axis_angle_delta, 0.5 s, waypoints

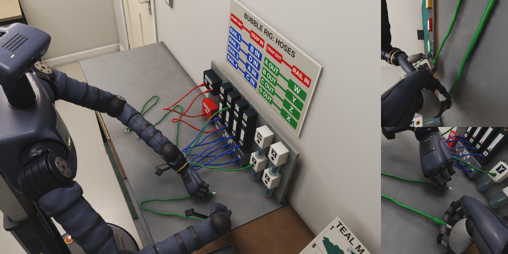R 530 -284 19, -13 9 -99, 61 79 0, 0, tips 18 35 106, 19 55 108, 7 45 63, -10 43 56, -22 42 51. L 563 -164 26, 71 -18 -68, 25 97 0, 0, tips 15 -37 124, 16 -58 126, 7 -45 63, -10 -43 56, -22 -42 51. Base. Camera 230 -844 1157, 26 66 -71, 93 -36 0

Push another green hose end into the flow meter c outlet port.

right position: 0.3 0.3 0.6; rotation: -0.02 0.02 1.00 0.8; gripper: 0.1; thumb: 0.2 1.5 -0.9; index: 0.2 -1.5 -0.9; middle: 0.0 0.0 0.0; ring: 0.0 0.1 0.0; little: 0.0 0.0 0.0
left position: -0.1 -0.1 1.2; rotation: -0.28 -0.20 -0.94 0.3; thumb: 0.2 -1.3 -0.5; index: 0.2 1.4 -0.5; middle: 0.0 0.0 0.1; ring: 0.0 0.0 0.0; little: 0.0 0.0 0.0
base: 0.0 0.0 0.0
